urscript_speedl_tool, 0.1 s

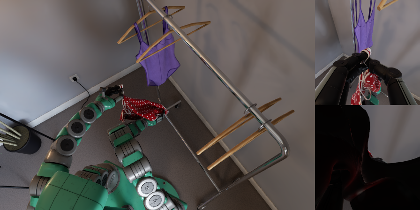R -113 1327 609, 71 35 61, 67 -8 -74, 0, tips 0 -12 146, 12 3 148, -12 5 148. L -284 917 549, 46 43 77, 87 -6 -49, 0, tips 0 0 144, 12 -4 147, -12 -1 146. Camera 2202, -10 89 44, 99 11 0

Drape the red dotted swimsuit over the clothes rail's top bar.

speedl(in_tool([0.163, 0.162, -0.083, -0.01, -0.04, -0.44]), a=5) # right
rq_move(255) # right
set_thumb([0.000, 0.000, 0.000]) # right
set_index([0.000, 0.000, 0.000]) # right
set_middle([0.000, 0.000, 0.000]) # right
speedl(in_tool([0.076, 0.052, -0.052, -0.10, 0.19, 0.09]), a=5) # left
rq_move(255) # left
set_thumb([0.000, 0.000, 0.000]) # left
set_index([0.000, 0.000, 0.000]) # left
set_middle([0.000, 0.000, 0.000]) # left
